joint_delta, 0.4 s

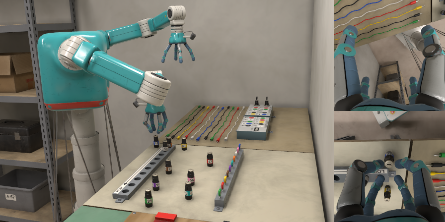R joints 56 43 -72 124 65 -91 72, 312 -144 79, -1 -1 -100, 96 29 -1, 31, tips 0 -22 123, 22 0 123, 0 22 123, -22 0 123. L joints 94 41 -64 90 -80 101 -19, 459 108 341, 0 0 -100, 0 -100 0, 126, tips 0 73 123, 73 0 123, 0 -73 123, -73 0 123. Torso joints 517. Base. Camera 185 -1582 498, 12 97 -23, 99 -13 -5

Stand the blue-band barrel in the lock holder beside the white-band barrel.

R466484468465447532484491t500505500i495500500m500495500r505500500 B500500500
